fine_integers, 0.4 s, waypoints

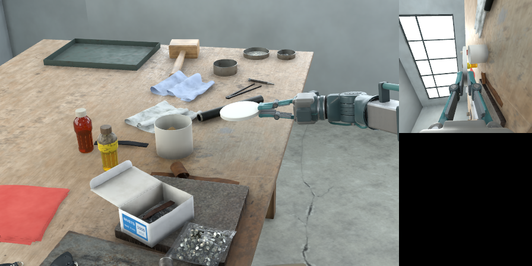R 648 -523 138, 99 0 -12, -12 0 -99, 8. Camera 419 858 780, 25 -86 -45, -96 -26 -4
64795,-52267,13796,-12965,12930,-11558,774

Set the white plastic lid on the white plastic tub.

77217,-51041,13880,-13489,13516,-11097,0
